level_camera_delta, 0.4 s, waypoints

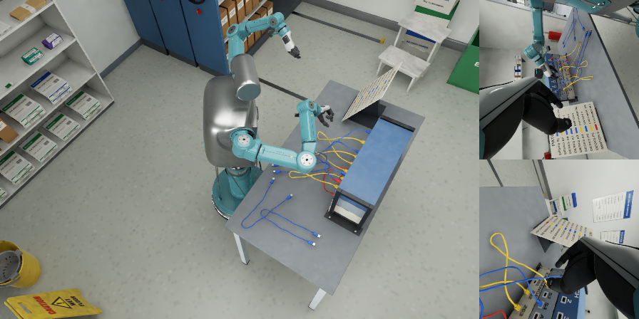R 354 1469 1105, 46 83 -33, 59 -1 81, 14, tips 15 26 124, 15 68 125, 6 43 74. L 217 1334 1493, 64 76 4, -5 0 100, 15, tips 15 -26 124, 15 -68 125, 6 -44 74. Base. Camera 2526, -7 85 52, 100 9 0

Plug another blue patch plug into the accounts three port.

R500500500500500500499t500500500i499500500m500500500 L500500500500500500501t500500500i500500500m500500500 B404472497
